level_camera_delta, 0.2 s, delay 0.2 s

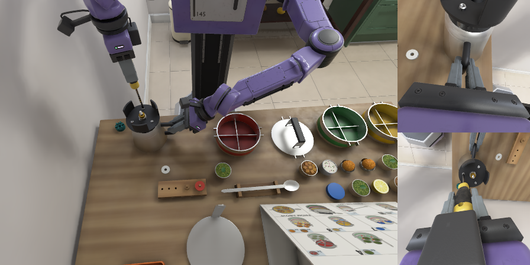R -171 389 401, 0 100 0, 35 0 -94, 33. L -81 613 373, -77 64 -4, -6 0 100, 14. Base. Camera 674, 1 87 50, 100 -1 0

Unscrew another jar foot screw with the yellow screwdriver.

R501502500500425500467 L500500500500500500486 B500500500
